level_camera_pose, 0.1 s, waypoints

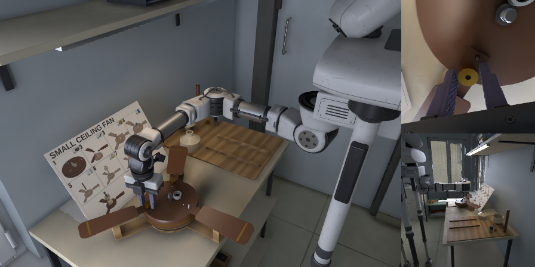R -189 733 706, 0 100 1, 94 0 -34, 30. Base. Camera 1624, -1 55 84, 100 2 0
R453683426500600501594500466030 B500500500

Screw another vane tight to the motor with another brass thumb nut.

R453683426499600501598500519030
